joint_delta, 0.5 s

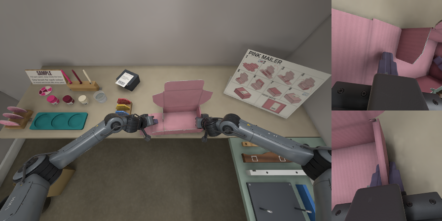R joints 58 48 -88 101 -37 -45 114, 551 -212 27, 57 4 -82, 7 -100 0, 13. L joints 41 37 -63 95 -41 -26 123, 533 62 31, 39 -50 -77, 6 -83 56, 0. Torso joints 618. Base. Head 0 62. Camera 225 0 752, 47 0 -88, 0 -100 0

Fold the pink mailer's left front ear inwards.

R501502499502504498497491 L461590496654431468578500 T499 B500500500
